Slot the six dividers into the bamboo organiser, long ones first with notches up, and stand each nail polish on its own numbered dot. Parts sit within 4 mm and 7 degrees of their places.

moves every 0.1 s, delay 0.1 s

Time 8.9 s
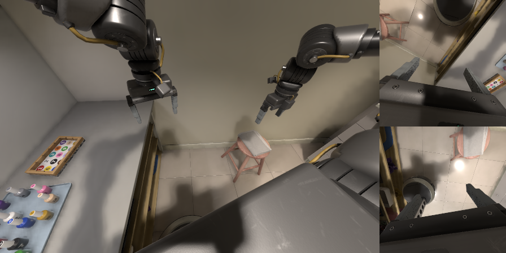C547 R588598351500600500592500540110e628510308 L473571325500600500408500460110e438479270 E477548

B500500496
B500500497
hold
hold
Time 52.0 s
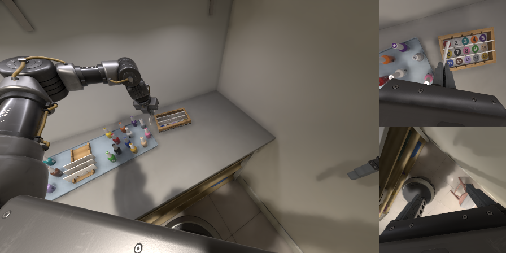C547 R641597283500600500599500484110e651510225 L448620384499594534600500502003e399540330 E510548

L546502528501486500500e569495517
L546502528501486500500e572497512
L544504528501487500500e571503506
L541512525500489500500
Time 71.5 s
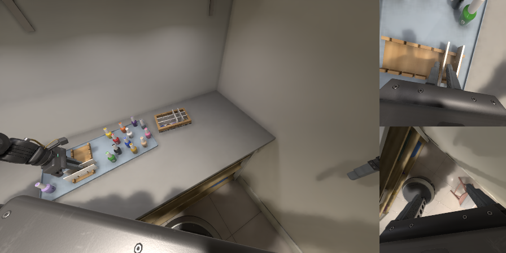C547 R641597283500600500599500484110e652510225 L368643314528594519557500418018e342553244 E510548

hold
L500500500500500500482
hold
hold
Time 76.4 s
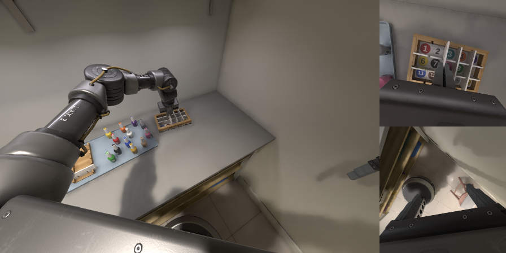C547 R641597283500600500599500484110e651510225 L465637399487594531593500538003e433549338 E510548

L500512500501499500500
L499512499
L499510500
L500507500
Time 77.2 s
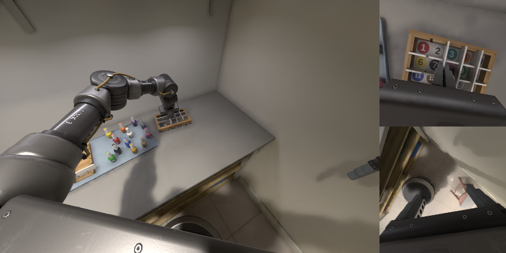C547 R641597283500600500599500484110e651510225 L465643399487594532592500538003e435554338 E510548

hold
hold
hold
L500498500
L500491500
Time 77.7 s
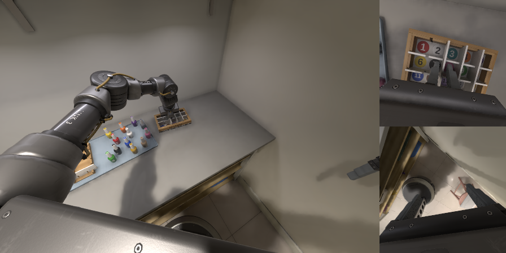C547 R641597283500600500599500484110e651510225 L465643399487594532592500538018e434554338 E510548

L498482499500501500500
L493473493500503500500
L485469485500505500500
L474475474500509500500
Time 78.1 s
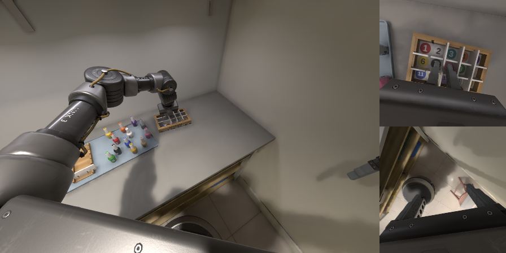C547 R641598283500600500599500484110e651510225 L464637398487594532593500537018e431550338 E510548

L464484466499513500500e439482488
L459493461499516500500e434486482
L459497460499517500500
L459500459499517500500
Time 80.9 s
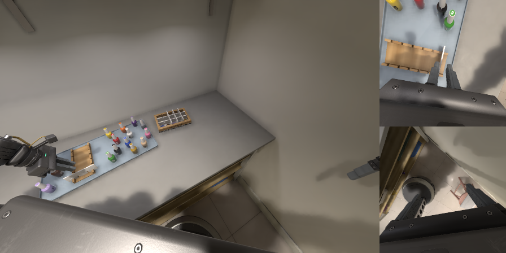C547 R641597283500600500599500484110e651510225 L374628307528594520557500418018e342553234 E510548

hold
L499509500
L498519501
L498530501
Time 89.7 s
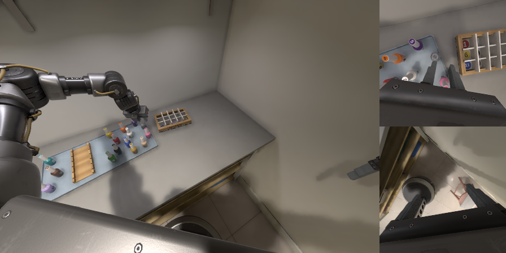C547 R641597283500600500599500484110e651510225 L429628378500592538600500500030e381542320 E510548

L457499473502519500500e451505451
L457499473502519499500
L457500473502518499500
L458499474502517499500
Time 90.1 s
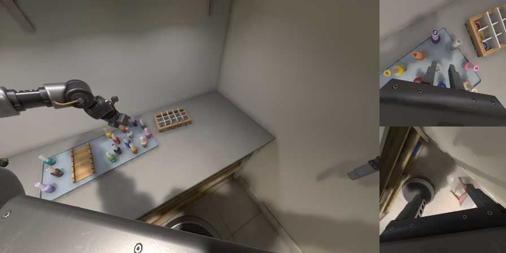C547 R641597283500600500599500484110e652510225 L411628366511591540596500472030e361544300 E510548

L465499478501514500500
L475499484501510500500
L485500491500506500500
L492500495500503500500
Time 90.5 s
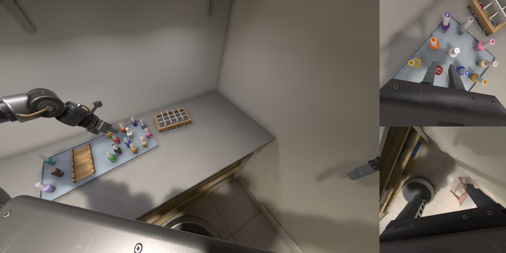C547 R641597283500600500599500484110e652510225 L397628357520590539589500454030e350547282 E510548

L497501498500502500500
hold
L500502500
hold
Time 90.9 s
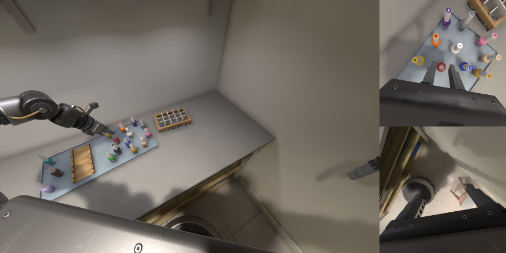C547 R641597283500600500599500484110e651510225 L395628356522590538587500451030e349548279 E510548

L500501500
hold
hold
L500505499
L500511499
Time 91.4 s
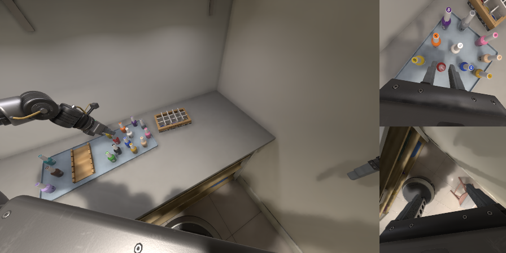C547 R641597283500600500599500484110e651510225 L395628356521590538587500451030e349548279 E510548

L500516499
L500517500
L500513500
L500508500
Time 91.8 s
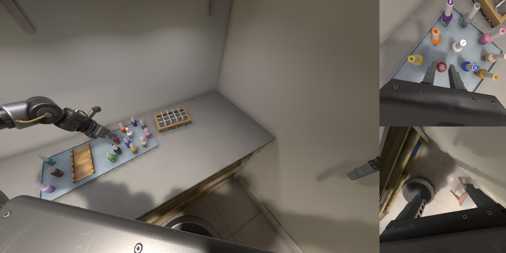C547 R641597283500600500599500484110e651510225 L395634356521590538587500451030e349549280 E510548

hold
L501501500
hold
L500500500500500500470
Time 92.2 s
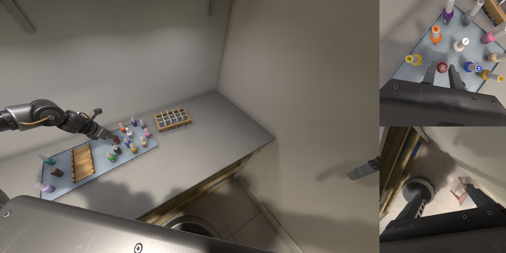C547 R641597283500600500599500484110e651510225 L395636356521590538587500451030e350550281 E510548

hold
hold
hold
hold
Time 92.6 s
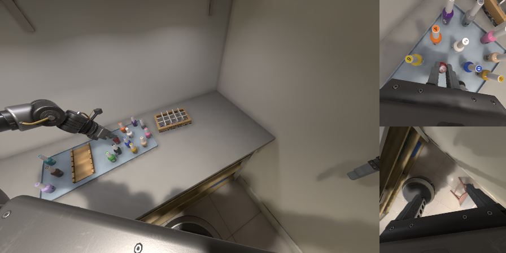C547 R641597283500600500599500484110e651510225 L395636356521590538587500451016e350550281 E510548

hold
L500495500
L500487499
L501473500
L502459501
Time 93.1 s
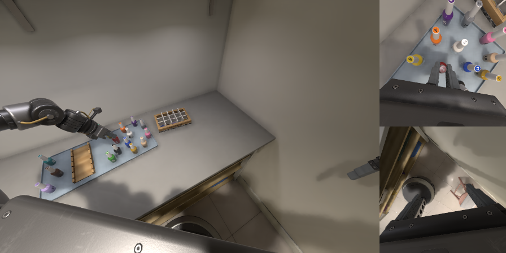C547 R641597283500600500599500484110e652510225 L395634356521590538587500451016e349549280 E510548

L508452507
L518454515e509483518
L529465526e517478533
L538478533
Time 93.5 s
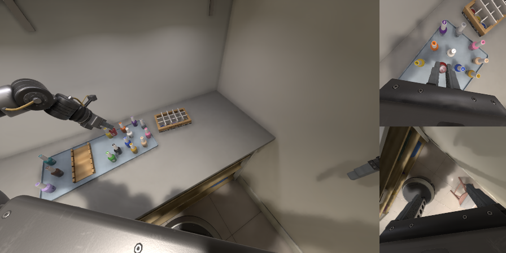C547 R641597283500600500599500484110e652510226 L398616359522590538587500451016e350545282 E510548

L542489536
L543496537
L542499537
L542500537
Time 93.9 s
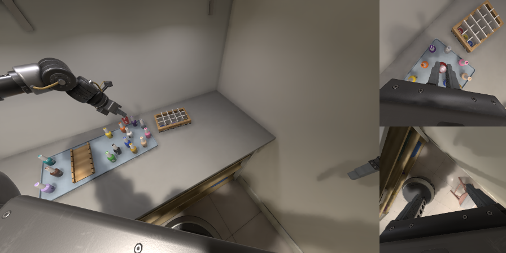C547 R641597283500600500599500484110e651510225 L414610373521590538587500451016e361537300 E510548

L543501537
L543502537
L543504537
L541509535
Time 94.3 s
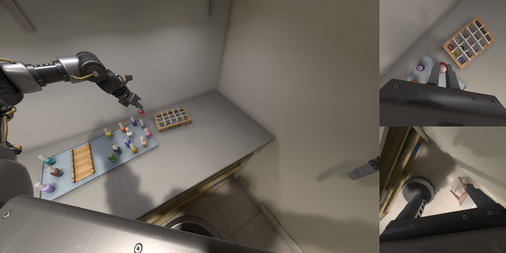C547 R641597283500600500599500484110e651510225 L432611389522590538587500451016e378536317 E510548

L534513529
L524515521
L514513513
L506508506e511502506
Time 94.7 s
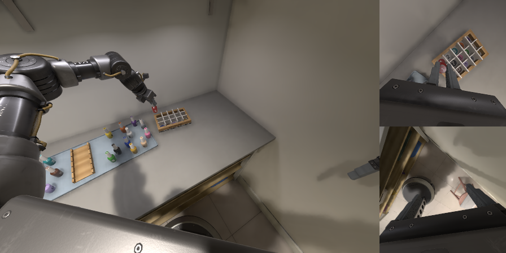C547 R641597283500600500599500484110e651510225 L447615401521590538587500451016e394538328 E510548

L502504502
hold
L500502500
hold
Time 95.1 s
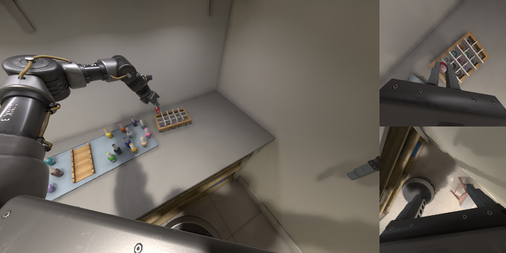C547 R641597283500600500599500484110e651510225 L449618403521590538587500451016e397540329 E510548

hold
hold
hold
hold
L500508500
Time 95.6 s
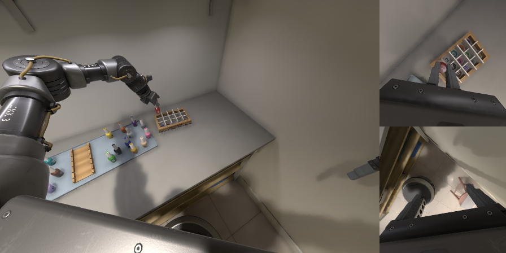C547 R641597283500600500599500484110e651510225 L449619403521590538587500451016e397540329 E510548

L501517500
L501525499
L500527499
L500526499
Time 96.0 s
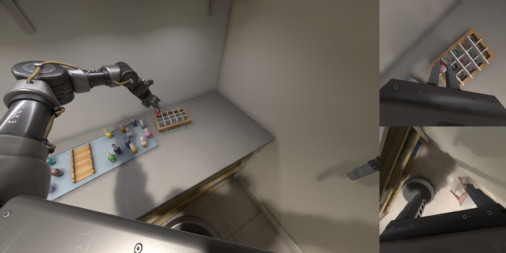C547 R641597283500600500599500484110e651510225 L449625403521590538587500451016e398543330 E510548

L500522500
L500514500
L500508500
hold
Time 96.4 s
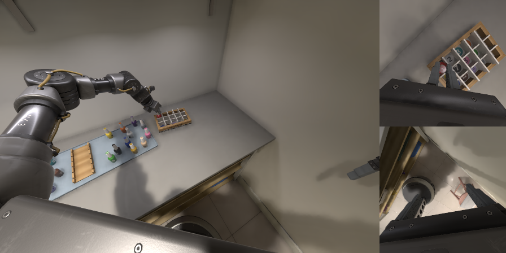C547 R641597283500600500599500484110e651510225 L449634403521590538587500451016e399549330 E510548

hold
hold
L500501499499500500510
L500501499499500500509
hold
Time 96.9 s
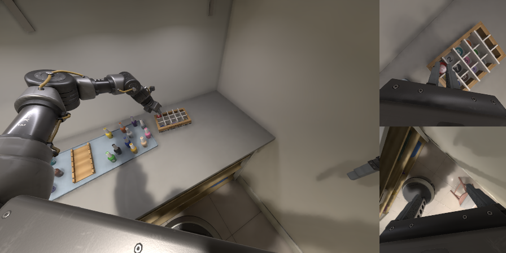C547 R641597283500600500599500484110e651510225 L449634403521590539587500451016e399549330 E510548

hold
L500498500
L500492500
L499484500
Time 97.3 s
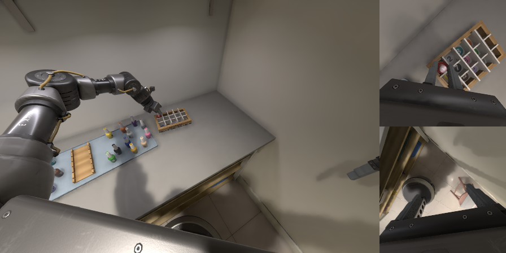C547 R641597283500600500599500484110e651510225 L449635403521590538587500451025e399549330 E510548

L494477495
L488473489500501500506
L477479479
L467488469500502500500
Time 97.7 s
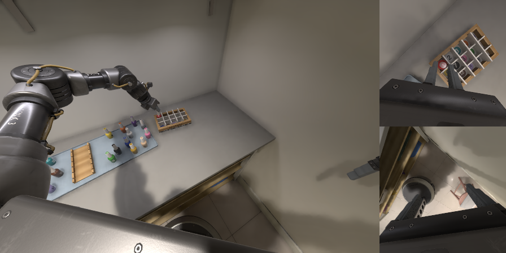C547 R641598283500600500599500484110e651510225 L447626400521590538587500451025e395544328 E510548

L461498464500503500500
L460503464500503500500e456500468
L460507463e458502466
L462507464500502500500e462502465
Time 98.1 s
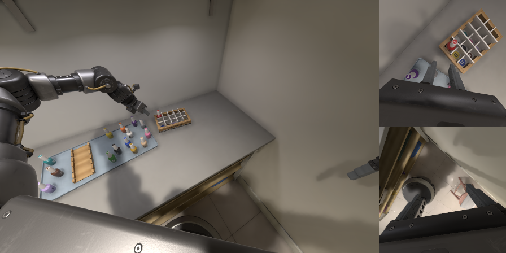C547 R641597283500600500599500484110e652510225 L432624387523590538585501448031e377543317 E510548

L462507465500503500500
L464507466499503500500
L472505473
L481503482
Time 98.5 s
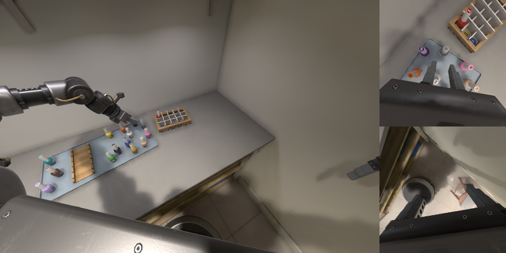C547 R641598283500600500599500484110e651510225 L416627372524590537583501445031e362544302 E510548

L489502490500501500500
L495501495
L498501498
L499501500
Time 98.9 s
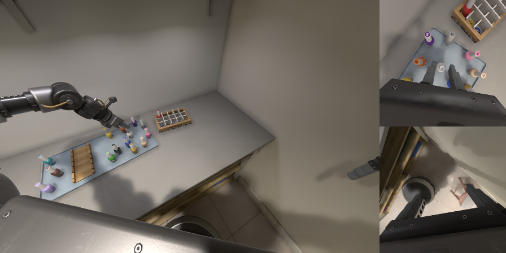C547 R641598283500600500599500484110e651510225 L411628367524590537583501444031e357546295 E510548

L499502500
hold
hold
hold
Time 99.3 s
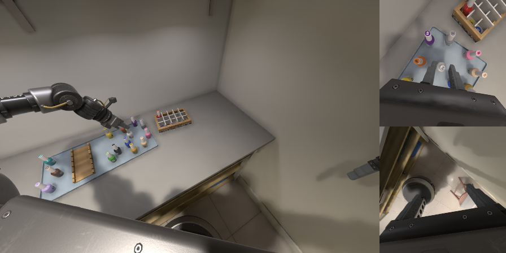C547 R641598283500600500599500484110e651510225 L410628367524590536583500444031e357546295 E510548

L501506500
L501512500
L501516500
L501516500
L501513499
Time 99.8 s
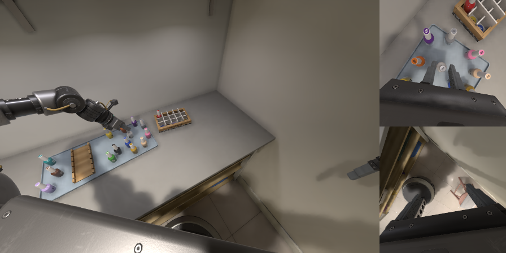C547 R641598283500600500599500484110e651510225 L411632367524590536583500444031e358547296 E510548

L500508499
hold
L500501500
hold
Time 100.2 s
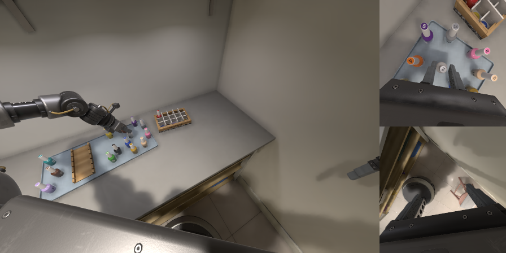C547 R641597283500600500599500484110e651510225 L411636366524590536583500444031e358549297 E510548

L500500500500500500470
hold
hold
hold
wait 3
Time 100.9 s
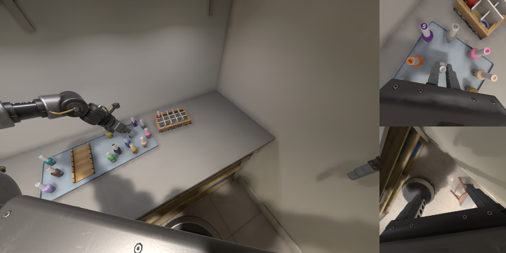C547 R641598283500600500599500484110e652510225 L411636366524590536583500444016e358549297 E510548

hold
L500495500
L500486500
L501472501
L503459502
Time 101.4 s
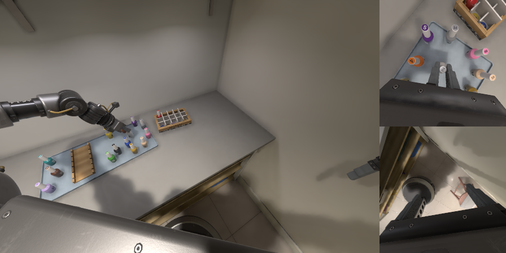C547 R641597283500600500599500484110e652510225 L411634366524590537583500444015e358548296 E510548

L509453508e505479505
L520454517500499500500
L531464526499498500500
L539474533499498500500
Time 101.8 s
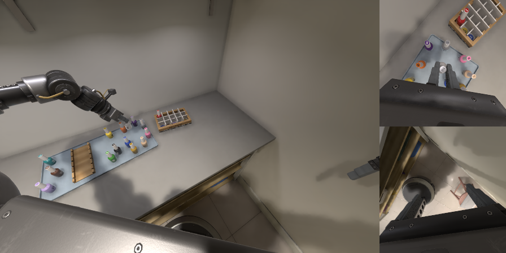C547 R641597283500600500599500484110e652510225 L415616370524590537583500444015e360540298 E510548

L543483536500498500500
L543489537501498500500
L543492537501498500500
L544494536500498500500e548491534
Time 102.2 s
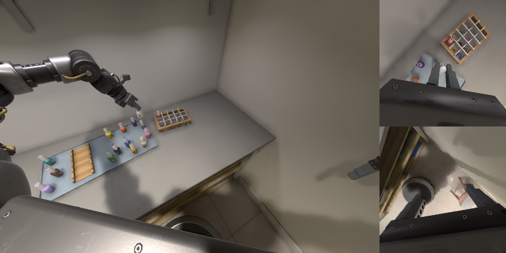C547 R641597283500600500599500484110e651510225 L431608384523590537585500447015e375535314 E510548

L544497536500497500500
L543501537
L537508531501498500500
L527512523
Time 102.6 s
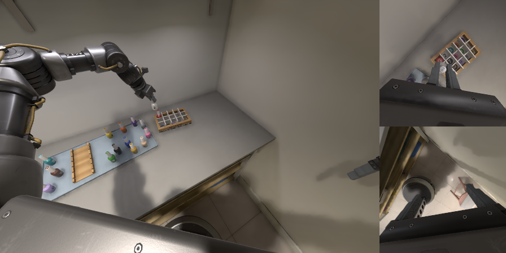C547 R641597283500600500599500484110e651510225 L449607400522590537586500449015e395533327 E510548

L515512513501499500500
L506508506
L502504502
L500502501
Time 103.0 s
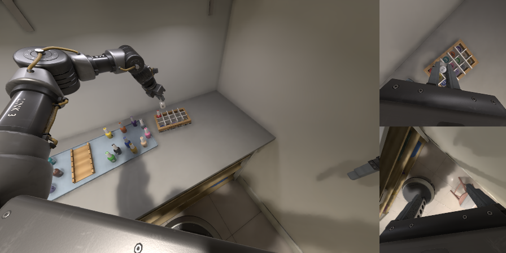C547 R641597283500600500599500484110e651510225 L458611406521590538587500451015e406536332 E510548

L500502500
hold
hold
hold
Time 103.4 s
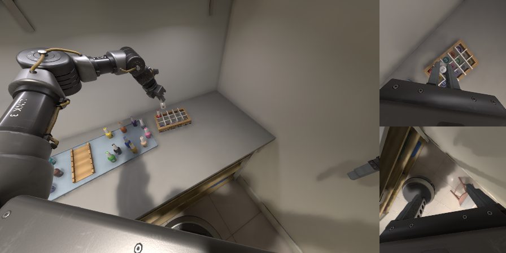C547 R641597283500600500599500484110e651510225 L458612407522590538587500451015e406537332 E510548

hold
L500507500
L500516500
L500527500
L501533500
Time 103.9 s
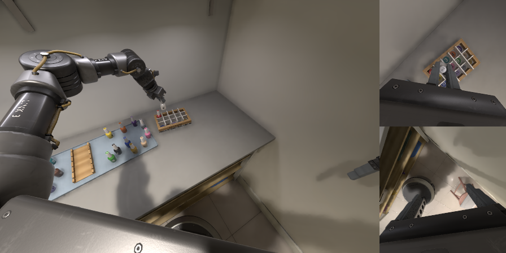C547 R641597283500600500599500484110e651510225 L458615407521590538587500451015e406538333 E510548

L500533499
L500529499
L500524500
L500520499
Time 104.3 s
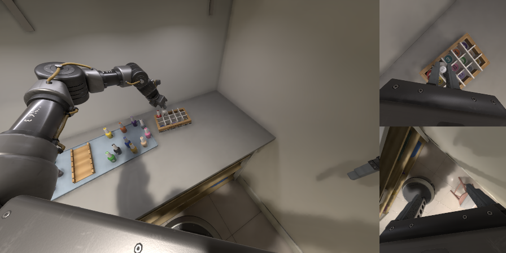C547 R641597283500600500599500484110e651510225 L458627406521590538587500451015e407546333 E510548

L500512500
L500507500
hold
hold
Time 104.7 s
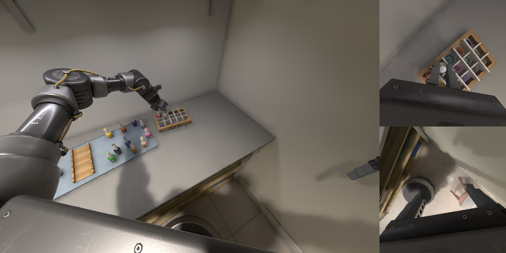C547 R641597283500600500599500484110e651510225 L458634406522590538587500451016e408550334 E510548

hold
hold
L500500500
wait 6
L500500500500500500510
L500500500500500500509
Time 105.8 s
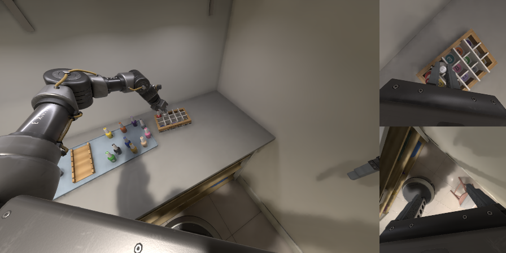C547 R641597283500600500599500484110e651510225 L458634407521590538587500451015e408550334 E510548

hold
hold
hold
L500495500
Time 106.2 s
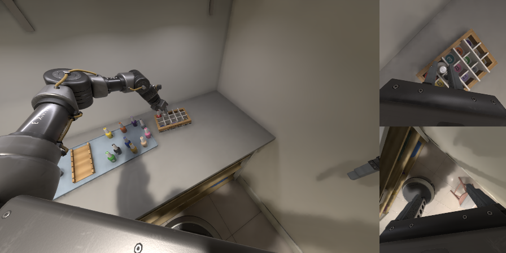C547 R641597283500600500599500484110e651510225 L458634407521590538587500451025e408550334 E510548

L500487500
L494477496500499500500
L486470491500498500506
L473472483500496500500
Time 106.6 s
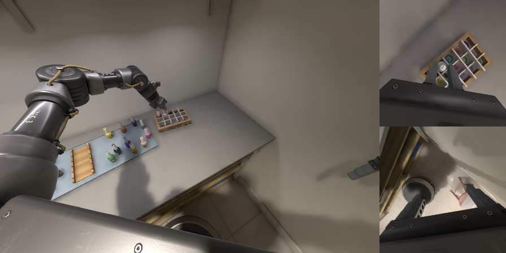C547 R641597283500600500599500484110e651510225 L457628405521590539587500451024e406547333 E510548

L460481476499494500500
L451492471499492500500
L449498470500492500500
L449502469500492500500
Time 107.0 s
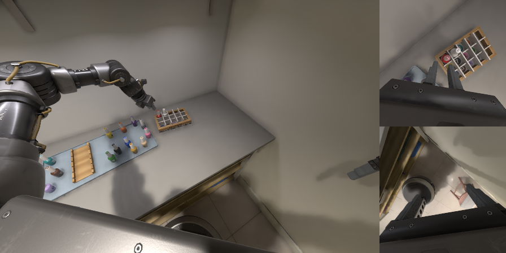C547 R641597283500600500599500484110e651510225 L440621395517590540592500460024e390542326 E510548

L449503469500491500500
L450503469499491500500
L450503469499491500500e464501466
L449503469500491500500e465502463
